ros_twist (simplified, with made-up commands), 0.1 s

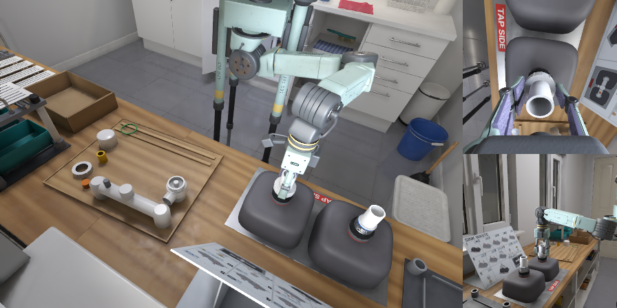R 651 223 146, 0 0 -100, 100 -7 0, 54. Base. Camera 1087 167 659, -68 -15 -72, -29 95 7

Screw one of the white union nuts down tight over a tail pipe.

twist: {linear: {x: -0.003, y: 0.000, z: -0.003}, angular: {x: -0.01, y: 0.00, z: -2.01}}
gripper: {position: 0.044}
cmd_vel: {linear: {x: 0.000, y: 0.000}, angular: {z: 0.00}}
